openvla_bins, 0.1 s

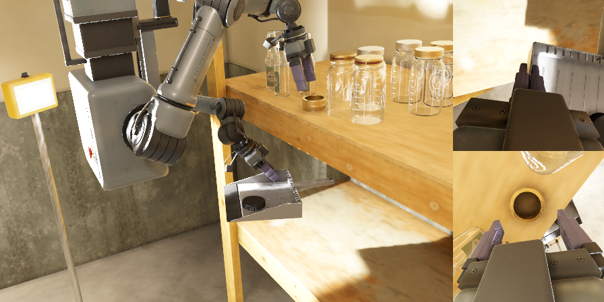R 231 -201 1398, 29 92 27, -39 37 -84, 94. L 159 82 1599, 70 67 26, 3 33 -94, 7. Base. Camera 1004, -8 -93 -37

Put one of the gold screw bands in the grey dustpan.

131 131 129 128 129 128 254 128 128 128 128 128 128 0 128 128 128
